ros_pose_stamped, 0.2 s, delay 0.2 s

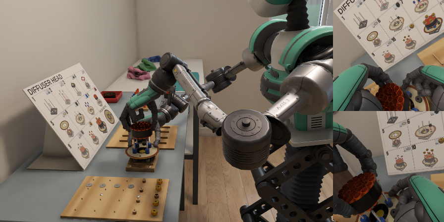R 526 91 879, 2 86 -50, 100 -2 1, 46, tips 17 5 124, 15 89 126, 6 44 74, -10 40 66, -21 39 59. L 524 112 948, 0 0 -100, -100 -5 0, 58, tips 15 -10 124, 24 -83 125, 6 -83 125, -10 -42 56, -22 -41 51. Base. Camera 375 927 1296, 8 -94 -34, -100 -8 -2
right_pose: {position: {x: 0.5260, y: 0.0915, z: 0.8788}, orientation: {x: -0.615, y: -0.611, z: -0.359, w: 0.346}}
right_gripper: {position: 0.0465}
right_thumb: {thumb_x: 0.0166, thumb_y: 0.0047, thumb_z: 0.1241}
right_index: {index_x: 0.0151, index_y: 0.0888, index_z: 0.1257}
right_middle: {middle_x: 0.0062, middle_y: 0.0436, middle_z: 0.0740}
right_ring: {ring_x: -0.0095, ring_y: 0.0399, ring_z: 0.0661}
right_little: {little_x: -0.0214, little_y: 0.0393, little_z: 0.0593}
left_pose: {position: {x: 0.5243, y: 0.1117, z: 0.9482}, orientation: {x: 0.723, y: -0.691, z: 0.001, w: 0.002}}
left_gripper: {position: 0.0577}
left_thumb: {thumb_x: 0.0152, thumb_y: -0.0100, thumb_z: 0.1242}
left_index: {index_x: 0.0237, index_y: -0.0825, index_z: 0.1255}
left_middle: {middle_x: 0.0064, middle_y: -0.0829, middle_z: 0.1252}
left_ring: {ring_x: -0.0101, ring_y: -0.0420, ring_z: 0.0562}
left_little: {little_x: -0.0217, little_y: -0.0413, little_z: 0.0508}
base: {forward: 0.0000, left: 0.0000, turn_left: 0.000}

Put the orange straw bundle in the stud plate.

right_pose: {position: {x: 0.5263, y: 0.0912, z: 0.8740}, orientation: {x: -0.618, y: -0.611, z: -0.355, w: 0.345}}
right_gripper: {position: 0.0469}
right_thumb: {thumb_x: 0.0108, thumb_y: 0.0047, thumb_z: 0.1238}
right_index: {index_x: 0.0135, index_y: 0.0903, index_z: 0.1255}
right_middle: {middle_x: 0.0062, middle_y: 0.0436, middle_z: 0.0741}
right_ring: {ring_x: -0.0095, ring_y: 0.0398, ring_z: 0.0661}
right_little: {little_x: -0.0211, little_y: 0.0393, little_z: 0.0589}
left_pose: {position: {x: 0.5248, y: 0.1129, z: 0.9397}, orientation: {x: 0.723, y: -0.691, z: 0.000, w: 0.002}}
left_gripper: {position: 0.0429}
left_thumb: {thumb_x: 0.0160, thumb_y: -0.0241, thumb_z: 0.1228}
left_index: {index_x: 0.0231, index_y: -0.0763, index_z: 0.1252}
left_middle: {middle_x: 0.0064, middle_y: -0.0743, middle_z: 0.1236}
left_ring: {ring_x: -0.0102, ring_y: -0.0422, ring_z: 0.0560}
left_little: {little_x: -0.0213, little_y: -0.0413, little_z: 0.0508}
base: {forward: 0.0001, left: -0.0001, turn_left: 0.000}
